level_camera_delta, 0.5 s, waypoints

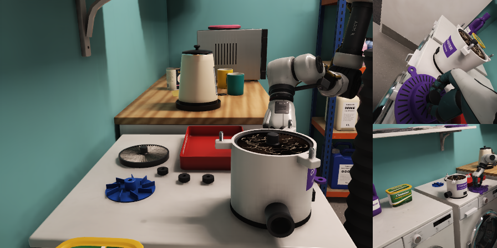R 239 315 762, 0 100 0, -27 0 -96, 22, tips 15 27 124, 24 63 126, 6 64 125, -10 42 56, -22 42 51. Base. Camera 354, -1 28 96, 100 3 0

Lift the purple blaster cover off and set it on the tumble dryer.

R499502498500501500486t500503500i500497499m500498499r500500500l501499500 B500500500
